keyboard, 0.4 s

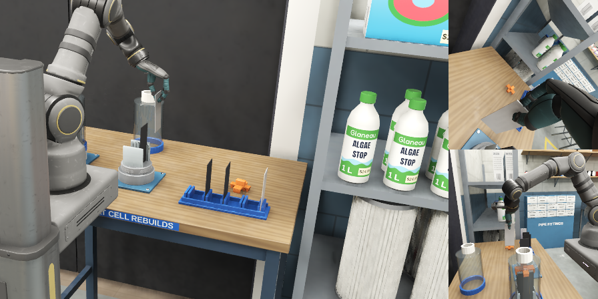R -162 413 1430, 6 100 -2, 97 -7 -23, 0, tips 13 33 104, 18 43 105, 3 44 105. Base. Camera 657, 3 37 93, 100 -8 0

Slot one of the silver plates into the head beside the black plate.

> a29 f7 s36
